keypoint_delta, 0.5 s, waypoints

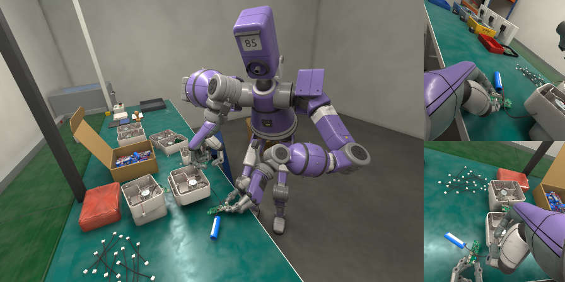R -34 330 484, 25 95 -18, -96 26 7, 5, tips 18 33 106, 18 62 108, 6 43 74, -10 40 66. L 7 455 480, -87 48 0, -3 -4 100, 9, tips 14 -43 123, 15 -77 126, 3 -57 125, -10 -40 66. Camera 479, -4 45 89, 100 9 0

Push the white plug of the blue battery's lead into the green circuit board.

R500500500t500500500i500500500m500500500r500499500 L500500500500499508500500492t501510501i499500500m500500500r500500499
